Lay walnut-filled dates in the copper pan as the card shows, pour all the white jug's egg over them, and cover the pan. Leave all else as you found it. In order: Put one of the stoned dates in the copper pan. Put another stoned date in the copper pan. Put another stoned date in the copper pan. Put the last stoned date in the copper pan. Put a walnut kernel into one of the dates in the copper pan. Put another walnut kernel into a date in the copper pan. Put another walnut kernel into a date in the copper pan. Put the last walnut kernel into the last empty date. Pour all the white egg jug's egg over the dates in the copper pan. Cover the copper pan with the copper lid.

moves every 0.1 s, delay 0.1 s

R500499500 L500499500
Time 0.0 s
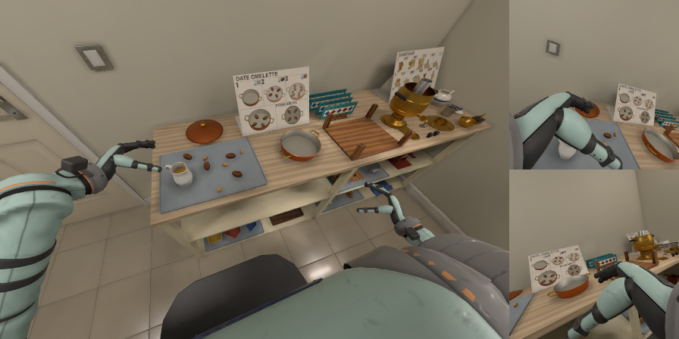C553 R594624318427542554548476584080t513490603i518589604m503590605e599594207 L437581323579545542548497412080t513510603i518411604m503411605e391605228

B501501504
B504503515
B508507531
B511511545
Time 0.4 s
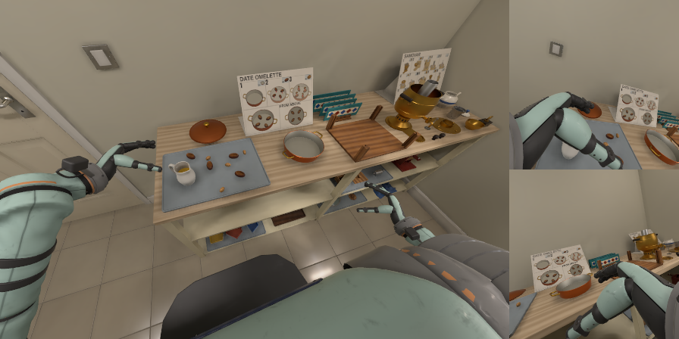C552 R593625318427542554548476584080t513490603i518589604m503590605e598594206 L437581323579545542548498412080t513510603i518411604m503411605e390605230

L496500501 B514513556
B516515564
B517516569
B518517570
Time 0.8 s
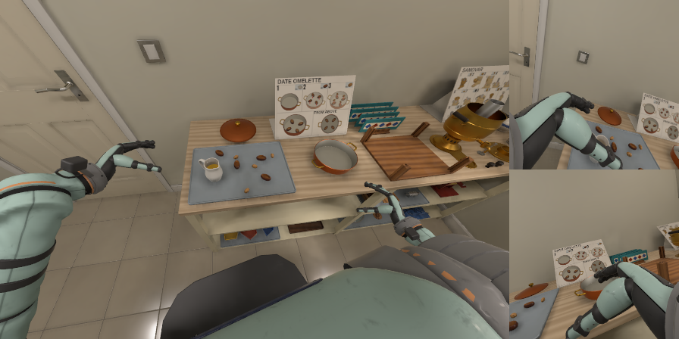C553 R594625318427542554548477584080t513490603i518589604m503590605e599594203 L437581323579545542548497412080t513510603i518411604m503411605e392605230

B517516569
B516515563
B513513554
R500498498 B511510542
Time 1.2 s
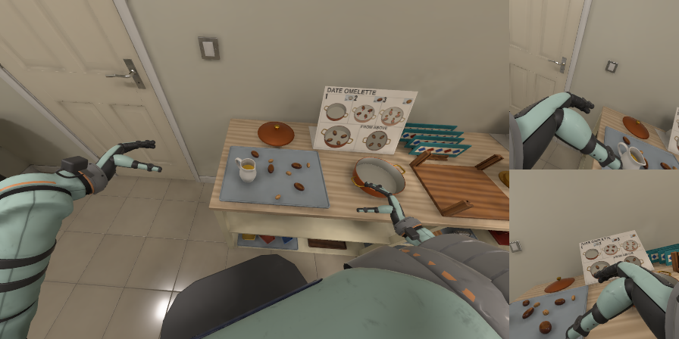C553 R594625318427542554548477584080t513490603i518589604m503590605e600594204 L438581323579545542548497412080t513510603i518411604m503411605e392605230

B507506528
B503503513
hold
hold
